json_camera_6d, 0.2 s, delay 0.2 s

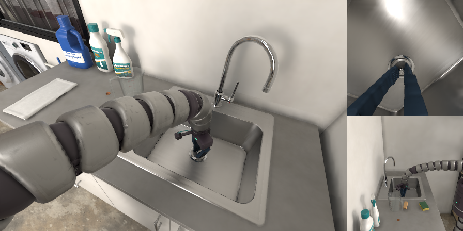R 117 171 820, 7 63 77, -41 -69 60, 20. Camera 720, 2 -71 -70
{"arm": {"position": [0.117, 0.171, 0.820], "rotation": [-0.910, 0.357, -0.212, -0.410, -0.688, 0.599], "gripper": 0.020}}

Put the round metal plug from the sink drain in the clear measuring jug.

{"arm": {"position": [0.112, 0.114, 0.768], "rotation": [-0.875, 0.407, -0.262, -0.480, -0.657, 0.582], "gripper": 0.012}}
